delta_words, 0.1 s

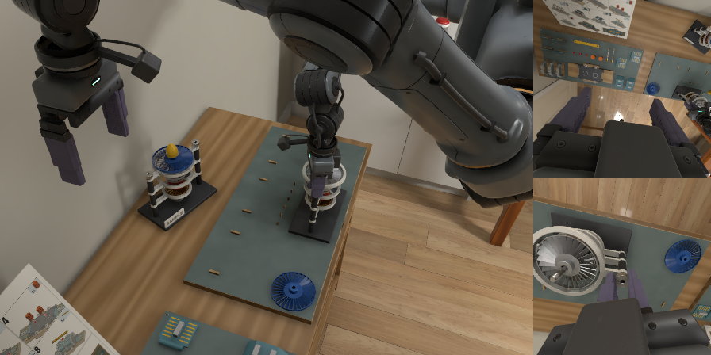R 146 850 885, 0 100 0, 5 0 -100, 21. L -210 417 499, 0 100 0, 32 0 95, 94. Base. Camera 1042, 2 68 73, 100 -3 0

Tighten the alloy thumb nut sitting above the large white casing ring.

R right 0 cw 27 close 20 L right 0
